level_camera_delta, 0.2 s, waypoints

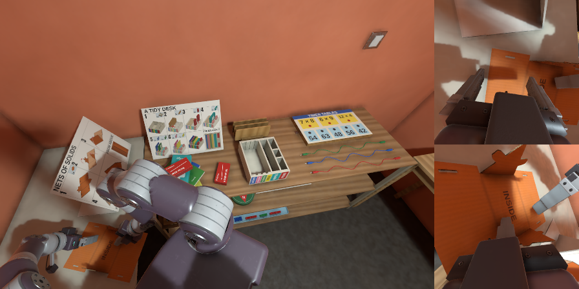R -433 933 187, -71 66 -26, -71 -65 27, 0. L -577 910 203, 11 93 36, 98 -5 -19, 94. Base. Camera 952, 0 79 62, 100 0 0

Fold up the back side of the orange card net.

R500505500500500499500 L501512500500499500500 B500500500
